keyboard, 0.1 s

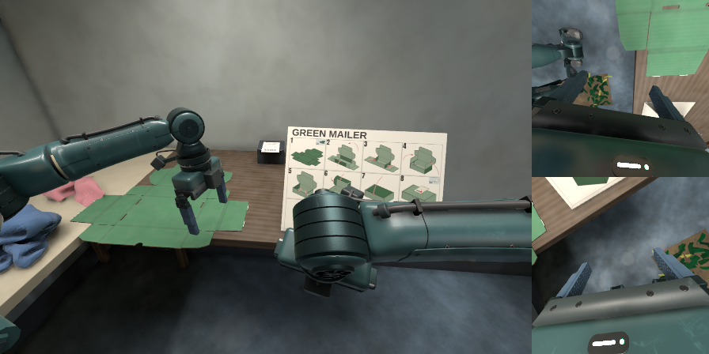R 94 329 251, 18 87 47, 93 1 -37, 110. L -133 335 416, 11 99 -3, 36 -1 93, 110. Base. Head 22 30. Camera 461, 0 50 87, 100 0 0

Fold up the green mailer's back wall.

B 4 7 0.4
